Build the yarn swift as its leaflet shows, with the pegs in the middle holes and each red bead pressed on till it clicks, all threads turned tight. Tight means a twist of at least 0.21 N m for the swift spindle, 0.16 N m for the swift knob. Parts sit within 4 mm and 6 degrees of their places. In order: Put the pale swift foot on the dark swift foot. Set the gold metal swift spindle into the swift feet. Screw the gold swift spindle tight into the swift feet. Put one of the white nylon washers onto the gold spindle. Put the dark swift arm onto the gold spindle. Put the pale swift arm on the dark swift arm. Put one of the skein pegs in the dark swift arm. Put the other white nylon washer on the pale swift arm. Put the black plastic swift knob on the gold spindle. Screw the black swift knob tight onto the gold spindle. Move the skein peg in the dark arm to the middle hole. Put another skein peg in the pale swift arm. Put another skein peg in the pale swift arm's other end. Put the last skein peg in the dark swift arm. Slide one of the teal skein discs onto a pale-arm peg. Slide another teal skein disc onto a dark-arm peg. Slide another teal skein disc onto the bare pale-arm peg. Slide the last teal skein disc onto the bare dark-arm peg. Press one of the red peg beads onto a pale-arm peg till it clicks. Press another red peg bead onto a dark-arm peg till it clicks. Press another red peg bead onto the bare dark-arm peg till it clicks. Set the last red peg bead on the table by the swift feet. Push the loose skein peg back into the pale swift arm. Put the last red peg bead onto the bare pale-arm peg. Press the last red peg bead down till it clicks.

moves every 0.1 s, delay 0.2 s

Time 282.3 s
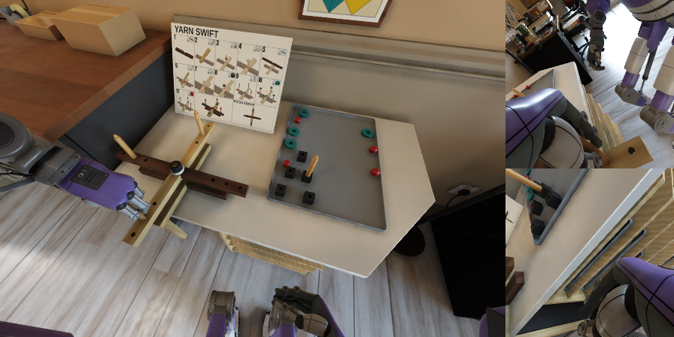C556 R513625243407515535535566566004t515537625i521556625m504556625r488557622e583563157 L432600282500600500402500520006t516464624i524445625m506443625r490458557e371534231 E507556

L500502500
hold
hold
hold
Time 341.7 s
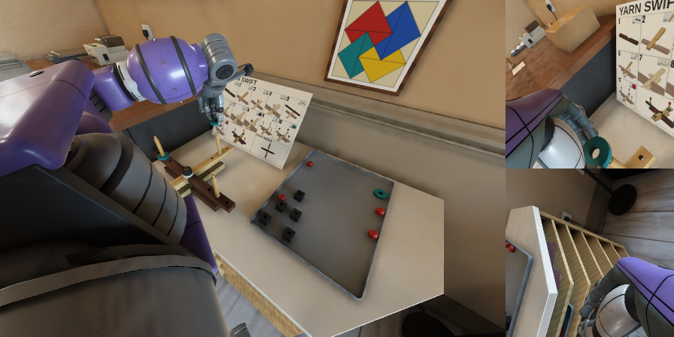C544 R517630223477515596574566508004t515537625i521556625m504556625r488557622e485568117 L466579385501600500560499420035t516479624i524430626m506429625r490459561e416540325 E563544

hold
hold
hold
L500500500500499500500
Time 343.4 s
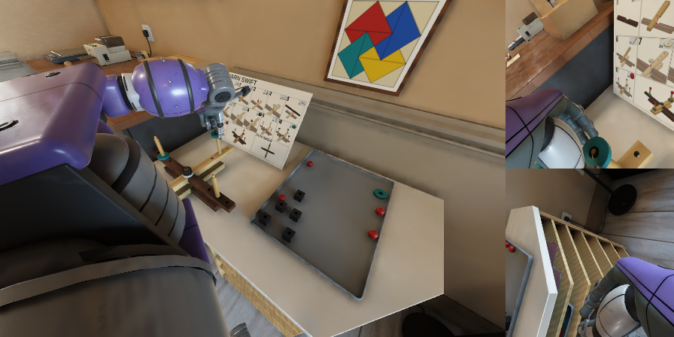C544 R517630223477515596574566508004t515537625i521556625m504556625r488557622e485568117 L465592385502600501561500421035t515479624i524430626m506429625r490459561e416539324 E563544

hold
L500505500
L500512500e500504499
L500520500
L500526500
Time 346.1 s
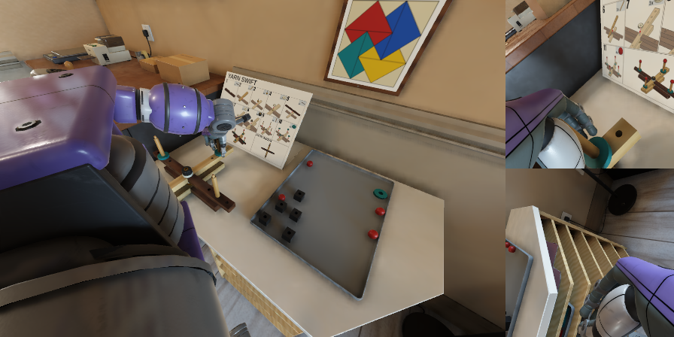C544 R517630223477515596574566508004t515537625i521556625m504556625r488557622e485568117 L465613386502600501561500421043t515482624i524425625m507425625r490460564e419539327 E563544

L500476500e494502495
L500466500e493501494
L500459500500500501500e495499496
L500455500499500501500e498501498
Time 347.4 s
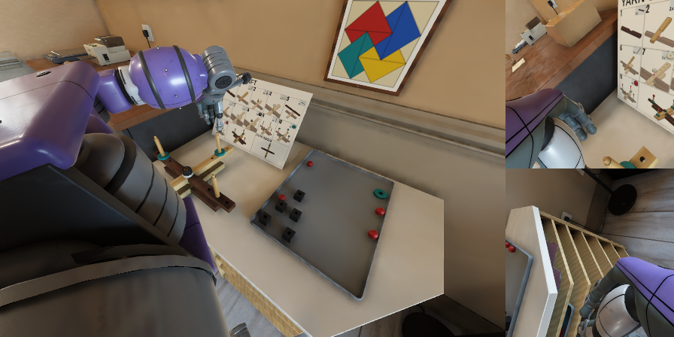C544 R517630223477515596574566508004t515537625i521556625m504556625r488557622e485568117 L465584385500600500561500421048t515485625i524422626m507422625r490460566e416539325 E563544

L530500492500508500500
L542501489500512500500
L550502487500514500500
L554502486500515500500
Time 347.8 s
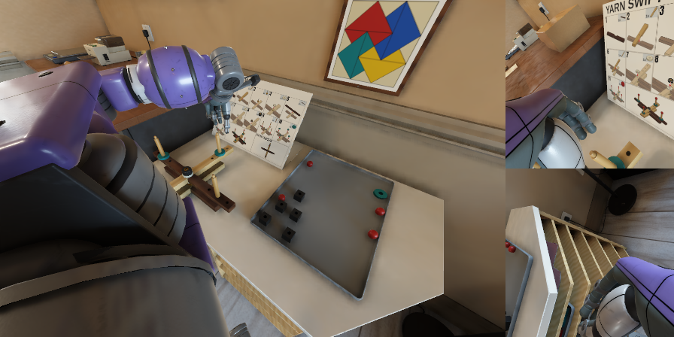C544 R517630223477515596574566508004t515537625i521556625m504556625r488557622e485568117 L474584383500600500554500416051t515486625i524420626m507420625r490460566e419539327 E563544

L554502485500515500500
L555503485500515500500
L555504485500515500500
L556504485500515500500
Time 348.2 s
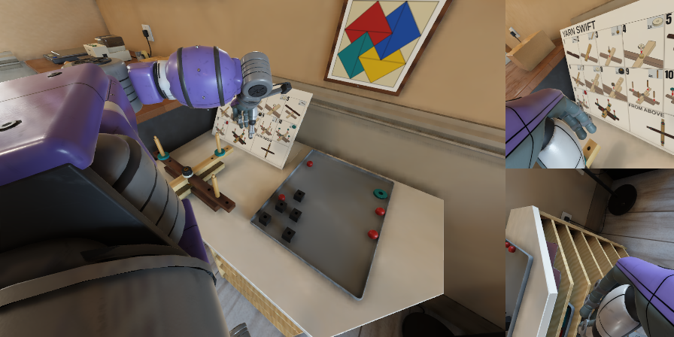C544 R517630223477515596574566508004t515537625i521556625m504556625r488557622e485568117 L496585377500600500535501406051t515486625i524420626m507420625r490460566e429536335 E563544

L556505485499515499500
L555505486499515499500
L554507486500515500500e539495511
L555510485501516500500e541493509
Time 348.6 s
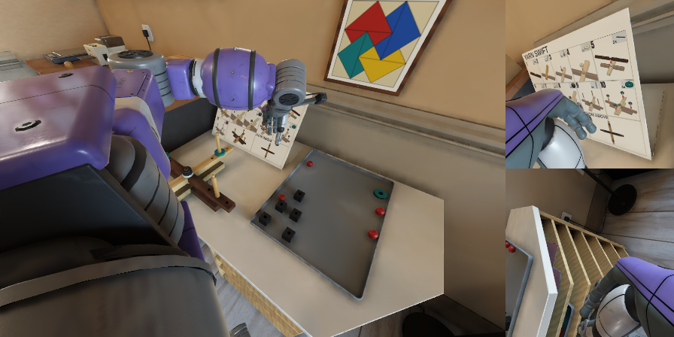C544 R517630223477515596574566508004t515537625i521556625m504556625r488557622e485568117 L519587371500600500515500401051t515486625i524420626m507420625r490460566e445535342 E563544

L554512486500515499500e540495506
L553514486500515499500e542502503
L552515486500514499500e542503501
L552516486500514499500
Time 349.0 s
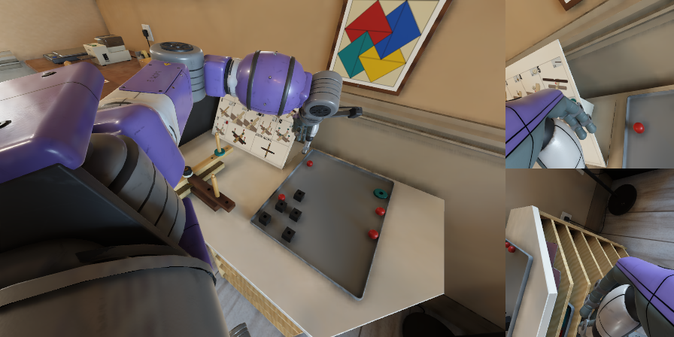C544 R517630223477515596574566508004t515537625i521556625m504556625r488557622e485568117 L541591365500600500493500400051t515486625i524420626m507420625r490460566e462533345 E563544

L552517486500515500500
L552517486500515500500
L552518486500514499500
L552519487500514499500e540508489
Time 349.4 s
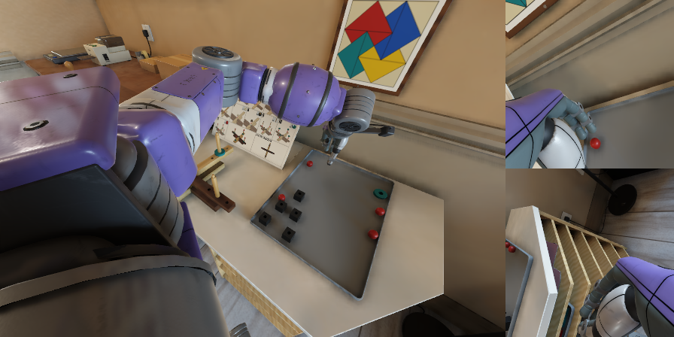C544 R517630223477515596574566508004t515537625i521556625m504556625r488557622e485568117 L563598359499600500472499404052t515486625i524420626m507420625r490460566e480535345 E563544

L551519487500514499500e541508486
L552520486501515499500e541510483
L552520486501515499500
L551521487500514499500
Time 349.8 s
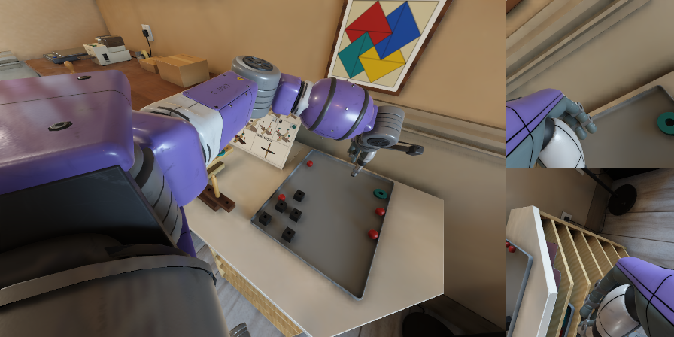C544 R517630223477515596574566508004t515537625i521556625m504556625r488557622e485568117 L585606354499600500453499412052t515486625i524420626m507420625r490460566e498538340 E563544

L546520489500512499500
L539521490500511499500
L528518493500508499500
L515513497500504499500
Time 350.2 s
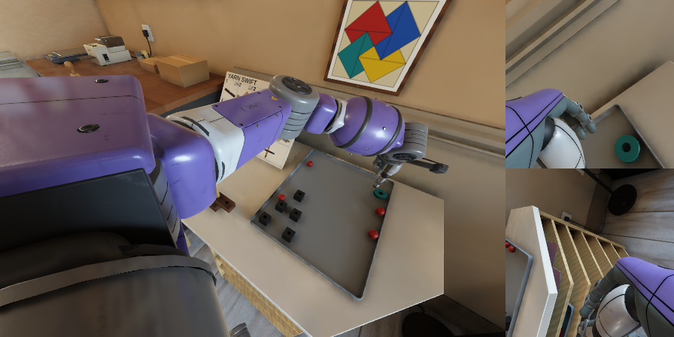C544 R517630223477515596574566508004t515537625i521556625m504556625r488557622e485568117 L605614348499600500437499422052t515486625i524420626m507420625r490460566e514544331 E563544

L506507500501502499500
L502504500
hold
hold
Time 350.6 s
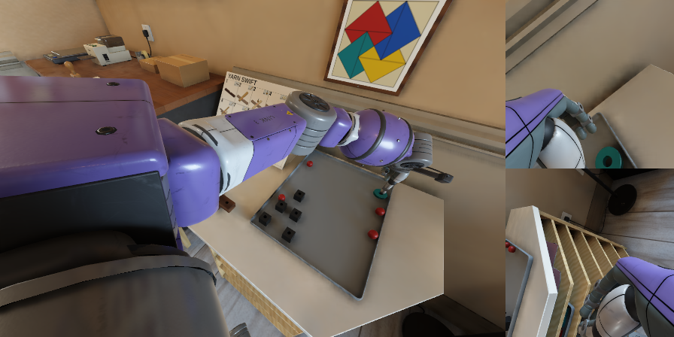C544 R517630223477515596574566508004t515537625i521556625m504556625r488557622e485568117 L611619347500600500432500426052t515486625i524420626m507420625r490460566e522549324 E563544

hold
L500504501
L500509501
L500518500
L499523500t500498500i500502500m500502500
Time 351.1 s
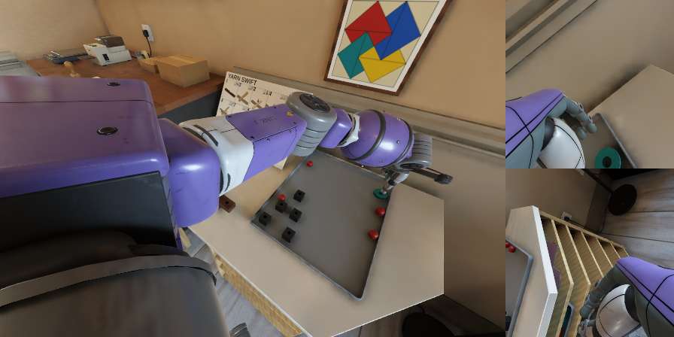C544 R517630223477515596574566508004t515537625i521556625m504556625r488557622e485568117 L611619347500600500432500426052t515486625i524420626m507420625r490460566e522549324 E563544

L499521500t501495500
L500513500t500498500
L500506500
Lt500501500
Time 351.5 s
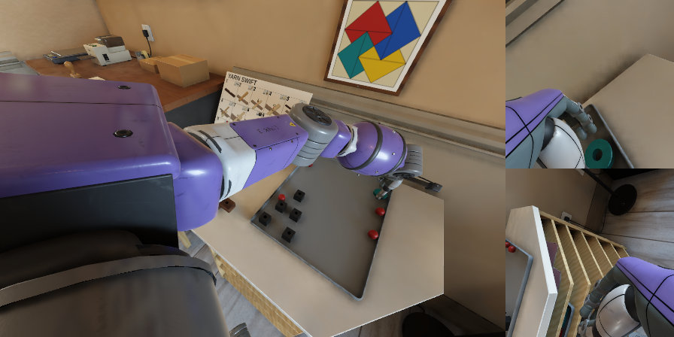C544 R517630223477515596574566508004t515537625i521556625m504556625r488557622e485568117 L611627347500600500432500426049t515485625i524421626m507421625r490460566e523554321 E563544

L500501500
Lt500498500i500504500m500503500
Lt500492500i500510500m500508500
Lt500488500i500513500m500512500
Lt500488499i499510499m500512500
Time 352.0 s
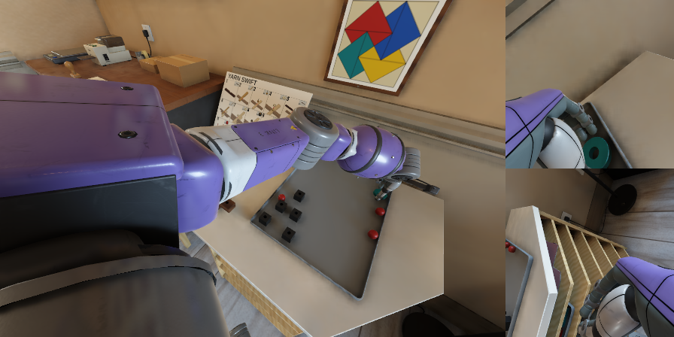C544 R517630223477515596574566508004t515537625i521556625m504556625r488557622e485568117 L611628347500600500432500426043t515482625i524424626m507425625r490460566e523555321 E563544

Lt500499499i499504499m500501500
Lt501495499i499504499m500500499r500500499
Lr500500497
hold
Lr500500497
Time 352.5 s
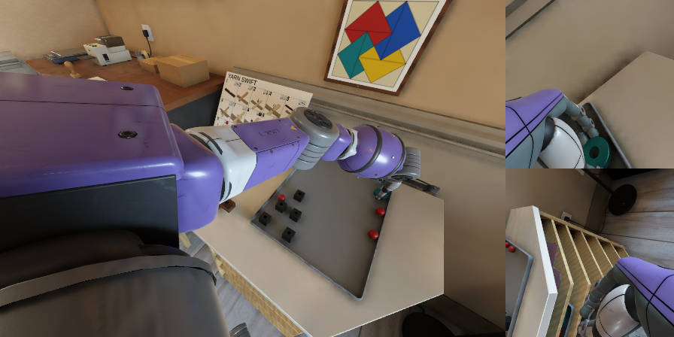C544 R517630223477515596574566508004t515537625i521556625m504556625r488557622e485568117 L611628347500600500432500426035t515480625i524430626m507430626r490460566e523555321 E563544

hold
hold
L500500500
L500498500e501495501
L500494500
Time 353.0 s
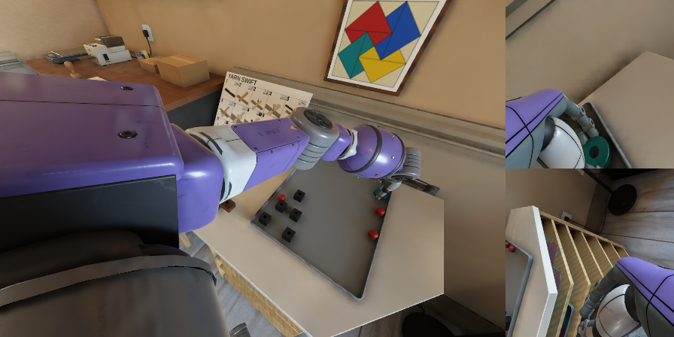C544 R517630223477515596574566508004t515537625i521556625m504556625r488557622e485568117 L611628347500600500432500426035t515479625i524430626m507430625r490460562e523555321 E563544

L500488500
L500483500
L500480501
L500482500
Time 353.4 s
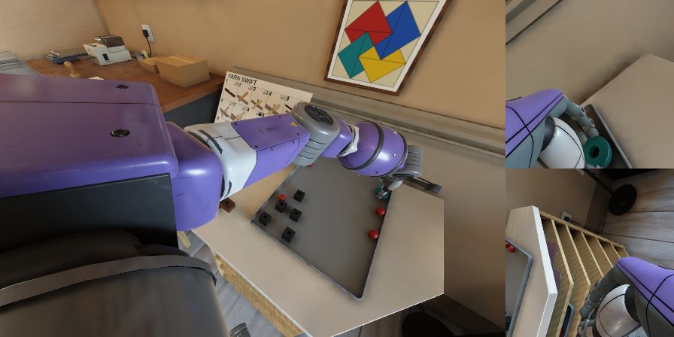C544 R517630223477515596574566508004t515537625i521556625m504556625r488557622e485568117 L611626347500600500432500426035t515479625i524430626m507430625r490460562e523553322 E563544

L500488500
L500493500
hold
hold
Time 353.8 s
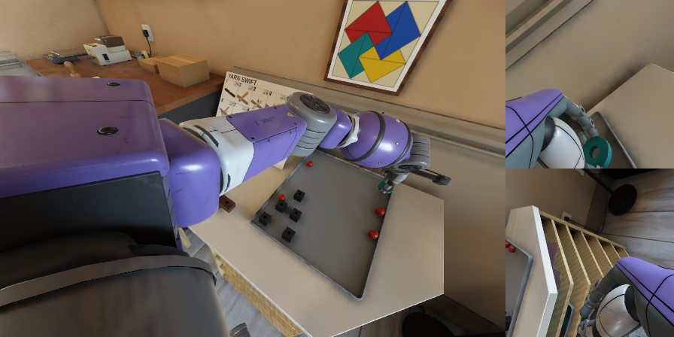C544 R517630223477515596574566508004t515537625i521556625m504556625r488557622e485568117 L611619347500600500432501426035t515479625i524430626m507430625r490460562e522549324 E563544

hold
L500493500
L499486501
L493476505500503500500
L484472509500506501500
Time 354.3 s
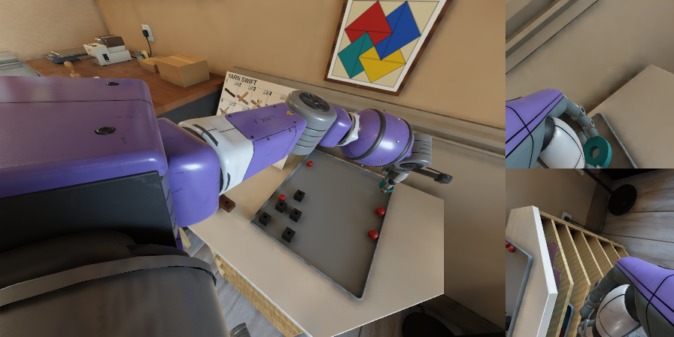C544 R517630223477515596574566508004t515537625i521556625m504556625r488557622e485568117 L611618347500600500432500426035t515479625i524430626m507430625r490460562e521548325 E563544

L473472516500510500500e465480528
L463477521499514500500e454483531
L455482524499517500500e447487530
L453484523499518500500e445489524
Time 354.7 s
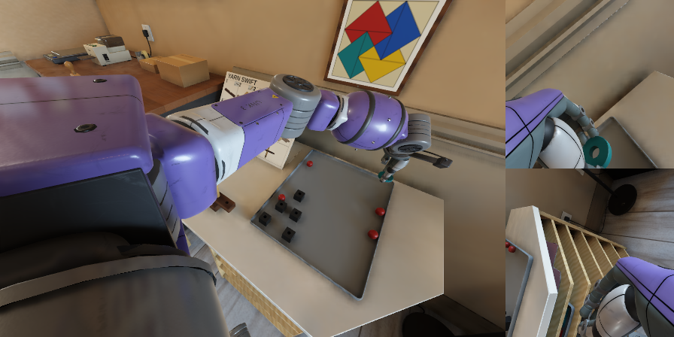C544 R517630223477515596574566508004t515537625i521556625m504556625r488557622e485568117 L605607350500600501427501432035t515479625i524430626m507430625r490460562e513542332 E563544

L451485522500518501500
L449485521500519501500
L449486517499519501500
L449485515499519500500
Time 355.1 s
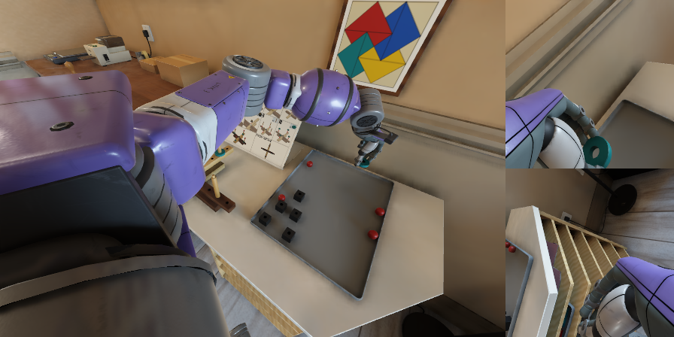C544 R517631223477515596574566508004t515537625i521556625m504556625r488557622e485569117 L586601360500600501412501452035t515479625i524430626m507430625r490460562e491538343 E563544

L449486512499520500500t500495499r500499499
L450488509499520500500
L450488507499520501500
L450488504500519501500
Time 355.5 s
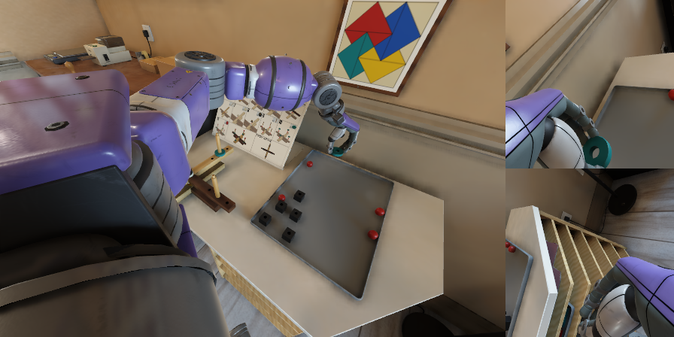C544 R517631223477515596574566508004t515537625i521556625m504556625r488557622e485569117 L565595366500600501403500477035t515479625i524430626m507430625r490459562e469536346 E563544

L451488501500519500500
L450489499499519500500
L451490496499520501500
L451490493499520501500
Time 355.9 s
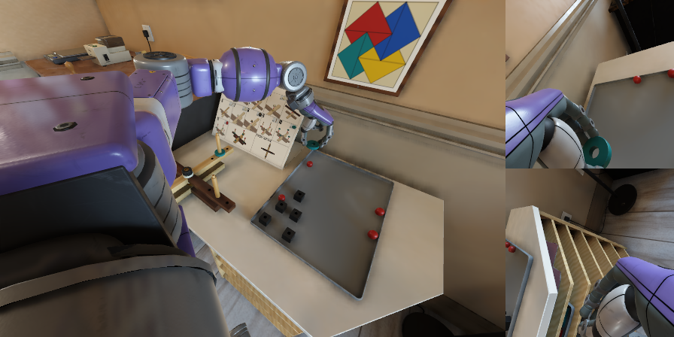C544 R517631223477515596574566508004t515537625i521556625m504556625r488557622e485569117 L545590368500600501400500504035t514479625i524430626m507429625r490459561e452536344 E563544

L451490490499520501500
L451491487499520501500e470500487
Re499501501 L452492485499519501500e472503486
L452492482499519500500
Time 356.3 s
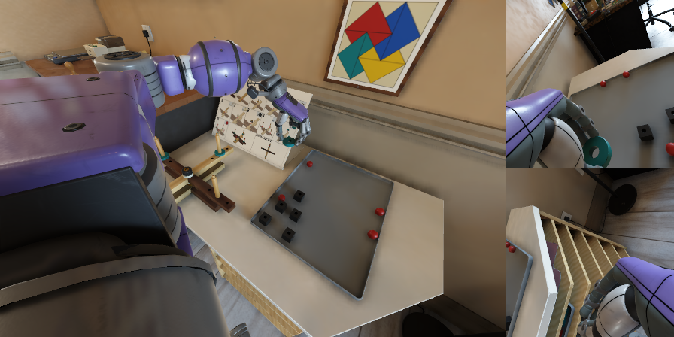C544 R517631223477515596574566508004t515537625i521556625m504556625r488557622e485569117 L524585365500600501405500532035t514479625i524430626m507429625r490459561e438535339 E563544

L454492479499519500500
L453494477500520501500
L453494475500520501500
L452494471499520501500e474505479
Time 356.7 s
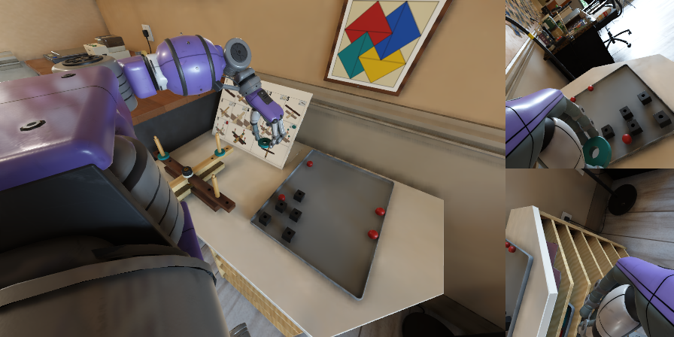C544 R517630223477515596574566508004t515537625i521556625m504556625r488557622e485568117 L505581357501600501417500556035t514479625i524430626m507429625r490459561e426536333 E563544

L454494468499519501500
L456495468499518501500
L460497469499517501500
L466500472499515501500e480504477
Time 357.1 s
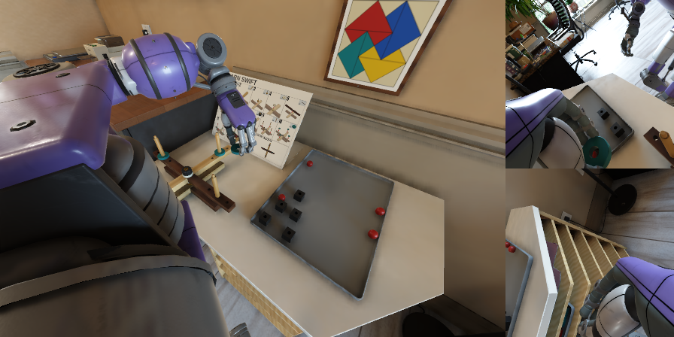C544 R517630223477515596574566508004t515537625i521556625m504556625r488557622e485568117 L486579346501600501435500576035t514479625i524430626m507429625r490459561e415537323 E563544

L478503481499510501500
L487505489499506501500
L494504495
hold
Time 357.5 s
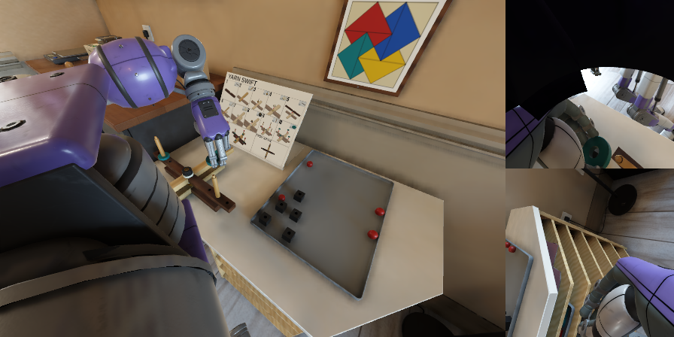C544 R517631223477515596574566508004t515537625i521556625m504556625r488557622e485569117 L472579335501600501452499588035t514479625i524430626m507429625r490459561e407539314 E563544

hold
hold
L500504500
L501509500499500501500
L501516500
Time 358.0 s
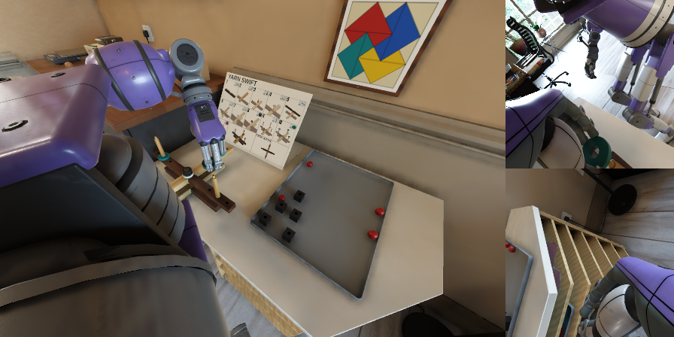C544 R517631223477515596574566508004t515537625i521556625m504556625r488557622e485569117 L471580334500600500454500589035t514479625i524430626m507429625r490459561e406539313 E563544

L501520500
L500521500
L500518500
L500514500500500500500
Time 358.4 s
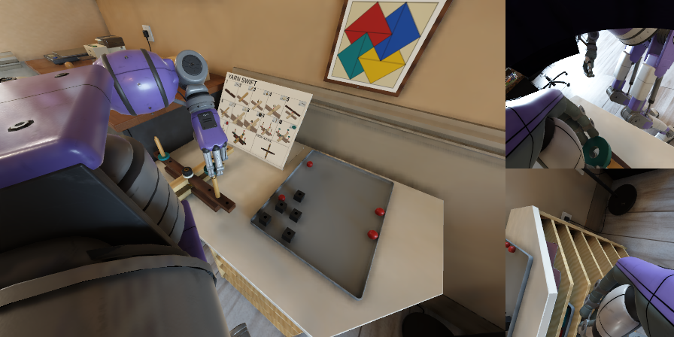C544 R517631223477515596574566508004t515537625i521556625m504556625r488557622e485569117 L471586333499600499454500589035t514479625i524430626m507429625r490459561e406539314 E563544

L500510500
L500507500
L500504500
L500502500
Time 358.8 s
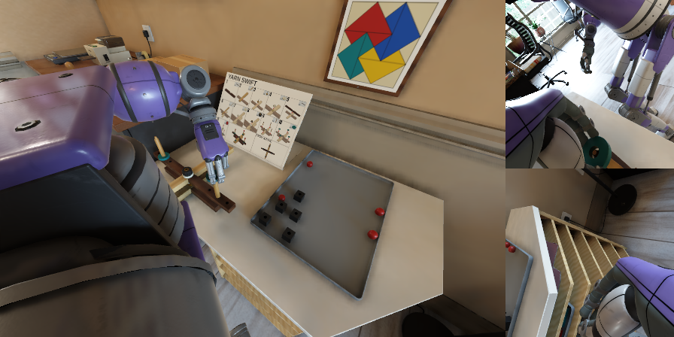C544 R517631223477515596574566508004t515537625i521556625m504556625r488557622e485569117 L471592333499600499454500589035t514479625i524430626m507429625r490459561e406539314 E563544

hold
hold
hold
hold
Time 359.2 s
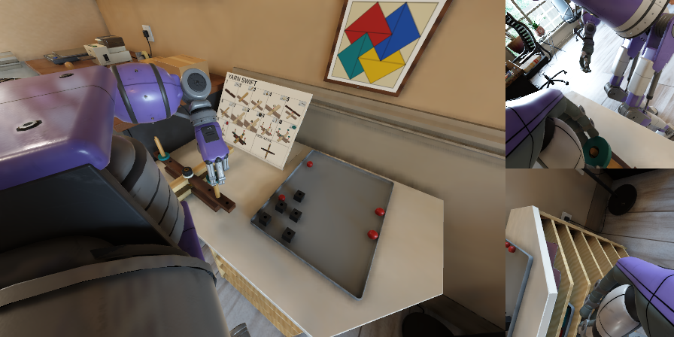C544 R517631223477515596574566508004t515537625i521556625m504556625r488557622e485569117 L471593333499600499454500589035t514479625i524430626m507429625r490459561e406539314 E563544

hold
L500500499
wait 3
L500505500e499504499
L500511500
L500520500
L500526500
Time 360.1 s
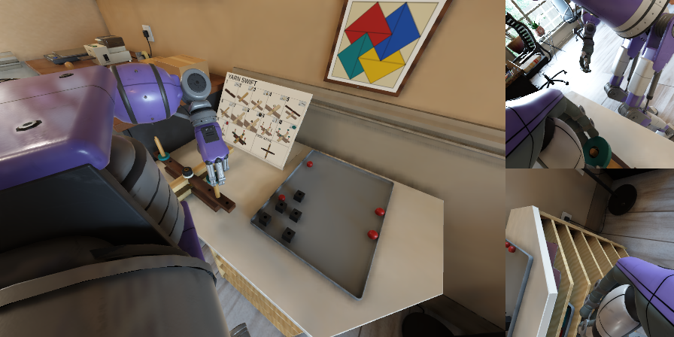C544 R517631223477515596574566508004t515537625i521556625m504556625r488557622e485569117 L471594333499600499454500589035t514479625i524430626m507429625r490459561e406539314 E563544

L500529500
L500529500
L500526500e503505505
L500521500
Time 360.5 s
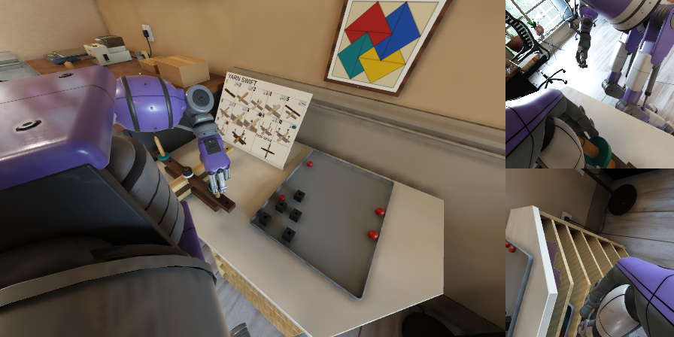C544 R517630223477515596574566508004t515537625i521556625m504556625r488557622e485569117 L471604333499600499454500589035t514479625i524430626m507429625r490459561e407539315 E563544

L500513500
L500507500
hold
hold
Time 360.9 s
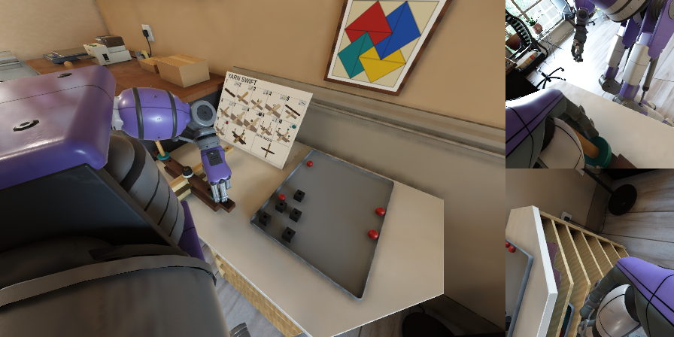C544 R517630223477515596574566508004t515537625i521556625m504556625r488557622e485568117 L471612333499600499454500589035t514479625i524430626m507429625r490459561e409540317 E563544

hold
Lt501498500i500502500
Lt500501500i500501500m500501500
Li500499500m500499500
Lt500501500i500498500m500498500
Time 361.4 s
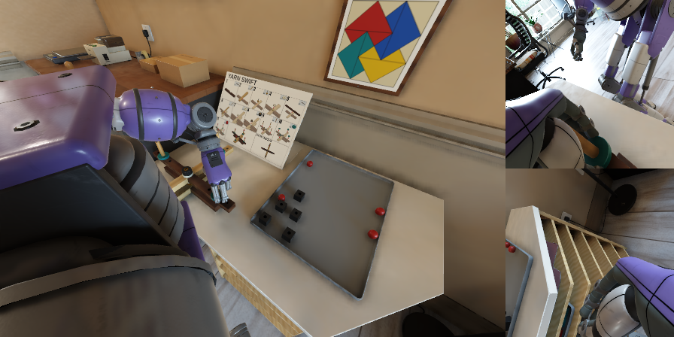C544 R517630223477515596574566508004t515537625i521556625m504556625r488557622e485568117 L471613333499600499454500589035t514479625i524430626m507429625r490459561e409540317 E563544

Lt500502500i500497500m500497500
Lm500497500
Lt500501500i500496500r500500502
Lt500499500i499498499r500501503
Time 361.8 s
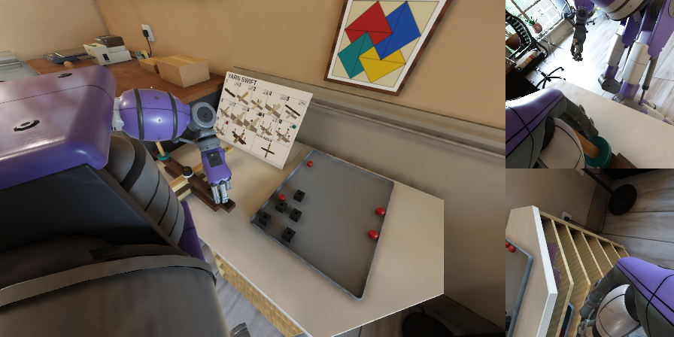C544 R517630223477515596574566508004t515537625i521556625m504556625r488557622e485568117 L471613333499600499454500589039t514482625i524427626m507427625r490459561e409540317 E563544

L500499500t500502500i499496499m500496500r500501504
L500497500t501503500m500496500
L500490500i500497500r500500502
L500481500
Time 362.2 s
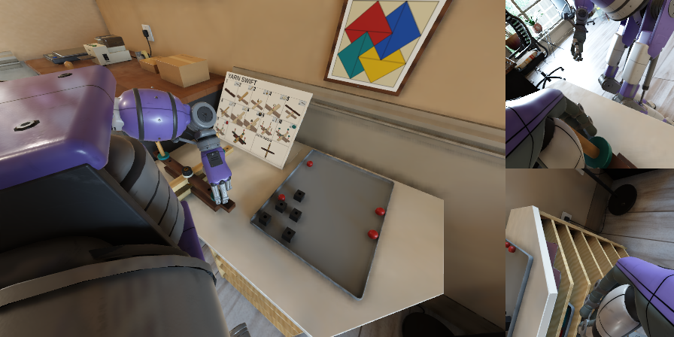C544 R517630223477515596574566508004t515537625i521556625m504556625r488557622e485568117 L471612333499600499454500589044t514483625i524424625m507424625r490460564e409540317 E563544

L500470500
L500462500e495500493
L500457500500500500500
L500456500
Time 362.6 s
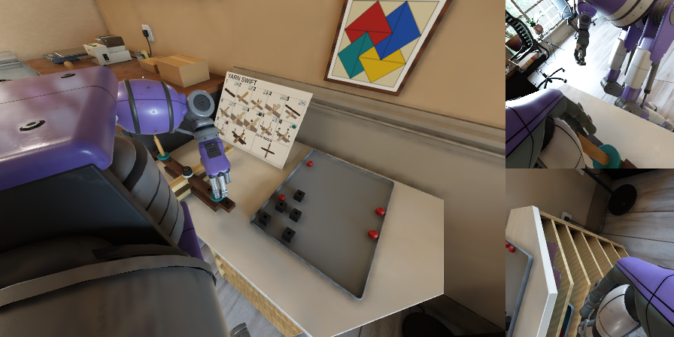C544 R517630223477515596574566508004t515537625i521556625m504556625r488557622e485568117 L471603333499600500454500589048t515485625i524422626m507422625r490460566e407539315 E563544

L500462500500500500500
L500474500
L500485500
L500494500
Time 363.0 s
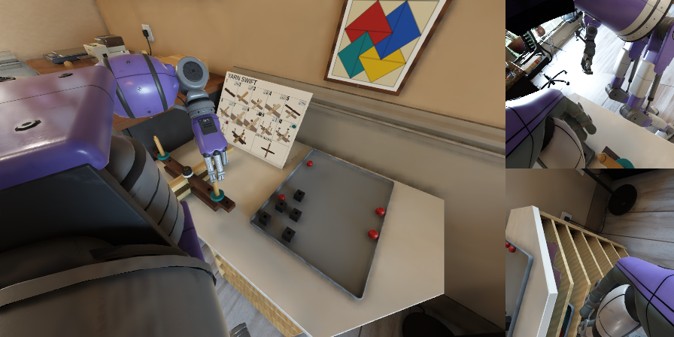C544 R517630223477515596574566508004t515537625i521556625m504556625r488557622e485568117 L471586333500600500454499589048t515485625i524422626m507422625r490460566e406538313 E563544

L500498500
hold
hold
L505501500500498499500t500494500i500505500m500505500
L512501499500494499500
